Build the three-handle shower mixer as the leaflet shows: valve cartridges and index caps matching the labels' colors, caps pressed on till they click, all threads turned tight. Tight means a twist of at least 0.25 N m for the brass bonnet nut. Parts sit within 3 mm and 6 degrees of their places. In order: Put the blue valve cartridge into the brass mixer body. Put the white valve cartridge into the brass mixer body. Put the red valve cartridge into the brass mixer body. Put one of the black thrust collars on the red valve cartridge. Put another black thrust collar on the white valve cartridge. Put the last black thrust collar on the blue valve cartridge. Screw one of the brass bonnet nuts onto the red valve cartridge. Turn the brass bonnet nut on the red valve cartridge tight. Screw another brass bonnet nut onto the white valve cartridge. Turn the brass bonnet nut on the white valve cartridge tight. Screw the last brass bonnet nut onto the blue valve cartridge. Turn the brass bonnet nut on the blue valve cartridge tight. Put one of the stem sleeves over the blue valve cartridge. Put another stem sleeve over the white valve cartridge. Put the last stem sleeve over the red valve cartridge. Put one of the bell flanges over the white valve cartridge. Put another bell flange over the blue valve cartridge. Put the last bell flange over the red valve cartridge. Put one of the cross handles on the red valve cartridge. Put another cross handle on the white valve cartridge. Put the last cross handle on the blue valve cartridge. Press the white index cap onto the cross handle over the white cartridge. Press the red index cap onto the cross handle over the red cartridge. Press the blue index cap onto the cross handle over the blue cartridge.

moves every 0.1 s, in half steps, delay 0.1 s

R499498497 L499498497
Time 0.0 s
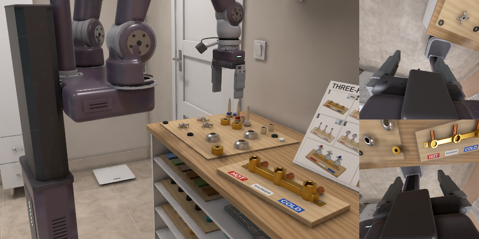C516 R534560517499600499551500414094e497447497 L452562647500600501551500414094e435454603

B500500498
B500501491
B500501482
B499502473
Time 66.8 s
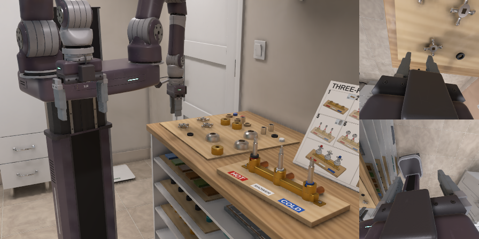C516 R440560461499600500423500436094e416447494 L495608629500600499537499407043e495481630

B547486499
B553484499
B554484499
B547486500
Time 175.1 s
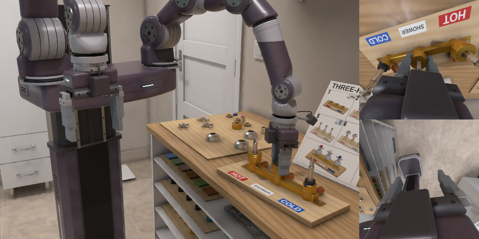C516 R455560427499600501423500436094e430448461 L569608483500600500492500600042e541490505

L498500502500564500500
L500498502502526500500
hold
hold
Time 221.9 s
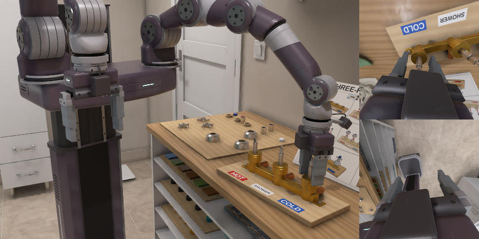C516 R455560427499600501423500436094e429448462 L582601461500600500484500599057e541501497

L497412530502464500500
L496436558502462500500
L495470588500464502500
L495494608500464502500
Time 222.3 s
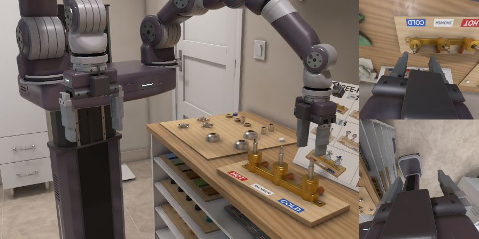C516 R455560427499600501423500436094e430448462 L582584467501600500460501592057e539485503

L496506616502464500500
L496508616502464500500
L494508616502464500500
L493508614502464500500
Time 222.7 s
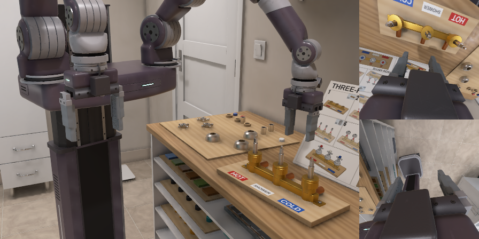C516 R455560427499600501423500436094e430448462 L582584490501600499437501578057e540477515

L495508614502464500500
L494508616502464502500
L496508616502464502500
L498512616502464500482
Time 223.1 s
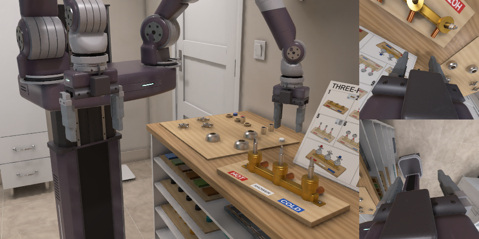C516 R455560427499600501423500436094e430448461 L581586514500600499419500559057e542473528

L503514615502464498500
L505516613502466500500
L509520611502464500500
L513522612502464500500
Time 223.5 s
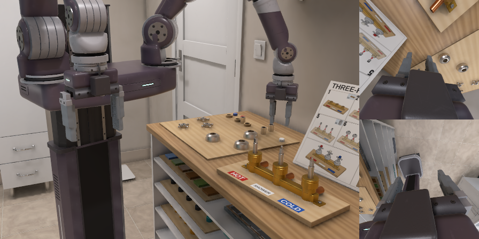C516 R455560427499600501423500436094e430448461 L582590539500600499407500536039e545474542

L515526612502464498500
L519526612502464498500
L519526610502464498500
L517526610502464500500
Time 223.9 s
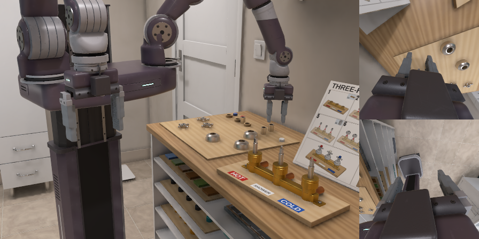C516 R455560427499600501423500436094e430448461 L586595562500600499401500510039e548480557

L517526610502464500500
L517526610502464498500
L517524606502466498500
L514524598502468498500
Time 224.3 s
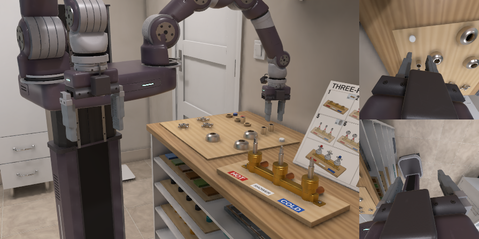C516 R455560428499600501423500436094e430448461 L590601585500600499401500484039e550489572

L512520584502474498500
L509516567502478498500
L507510549502484500500
L505506535502490500500
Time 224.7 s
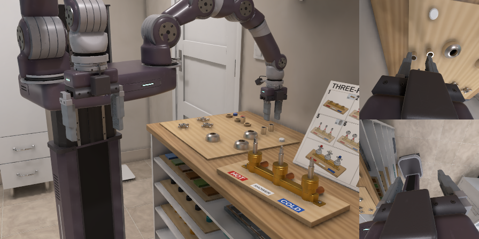C516 R455560428499600501423500436094e430448461 L593606603500600499406500465039e550498582

L502502518502494498500
hold
hold
hold
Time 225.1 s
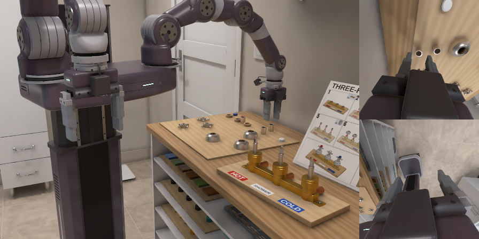C516 R455560428499600501423500436094e430448461 L594607608500600500408500460039e550501584

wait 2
L498498498
hold
L498498498
hold
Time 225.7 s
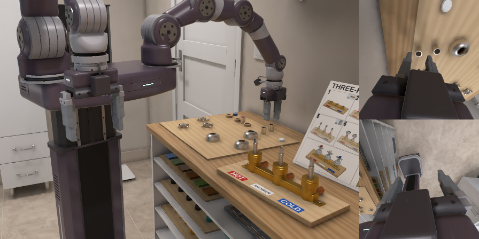C516 R455560428499600501423500436094e430448461 L594607607500600500408500460039e550501584

hold
L500516500
L502534500
L500540500
